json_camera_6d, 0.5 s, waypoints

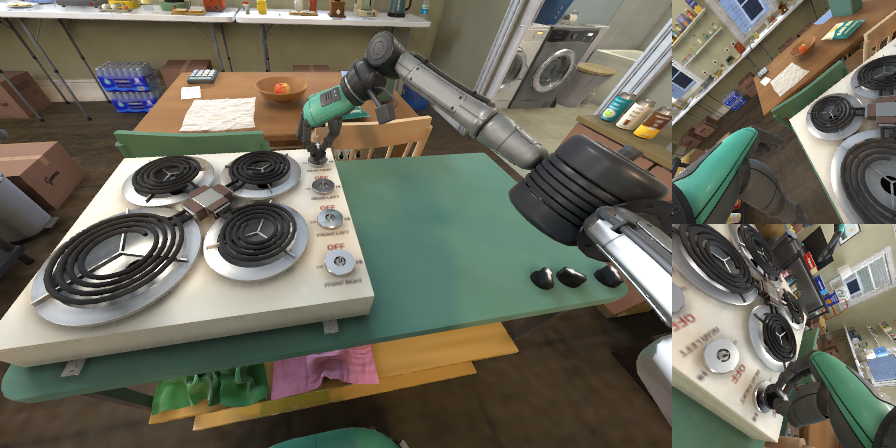R -39 -178 555, -14 41 90, -98 6 -18, 8, tips 14 37 124, 23 60 125, 6 60 125, -10 43 56, -22 41 51. L -451 -82 283, -4 69 73, 17 72 -67, 96, tips 15 12 123, 21 -106 124, 4 -106 125, -13 -107 122, -28 -104 102. Base. Head -10 33. Camera 1193, 4 -68 -73
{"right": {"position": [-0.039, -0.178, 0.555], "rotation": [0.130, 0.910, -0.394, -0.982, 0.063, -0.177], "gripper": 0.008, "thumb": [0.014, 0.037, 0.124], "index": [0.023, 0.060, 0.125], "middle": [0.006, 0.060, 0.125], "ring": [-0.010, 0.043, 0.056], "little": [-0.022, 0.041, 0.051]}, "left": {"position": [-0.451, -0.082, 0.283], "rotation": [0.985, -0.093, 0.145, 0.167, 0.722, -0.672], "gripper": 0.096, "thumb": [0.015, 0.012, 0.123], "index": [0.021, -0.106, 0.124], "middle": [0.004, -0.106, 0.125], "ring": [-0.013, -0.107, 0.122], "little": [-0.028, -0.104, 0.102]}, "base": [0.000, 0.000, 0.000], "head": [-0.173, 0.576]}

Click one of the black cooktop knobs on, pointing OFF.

{"right": {"position": [-0.040, -0.171, 0.561], "rotation": [0.131, 0.910, -0.393, -0.982, 0.065, -0.177], "gripper": 0.000, "thumb": [0.015, 0.049, 0.120], "index": [0.023, 0.054, 0.124], "middle": [0.006, 0.054, 0.122], "ring": [-0.010, 0.043, 0.055], "little": [-0.021, 0.041, 0.052]}, "left": {"position": [-0.451, -0.082, 0.282], "rotation": [0.985, -0.094, 0.145, 0.168, 0.724, -0.669], "gripper": 0.096, "thumb": [0.015, 0.012, 0.123], "index": [0.021, -0.106, 0.124], "middle": [0.004, -0.106, 0.125], "ring": [-0.013, -0.107, 0.122], "little": [-0.028, -0.104, 0.102]}, "base": [0.000, -0.001, 0.000], "head": [-0.173, 0.575]}
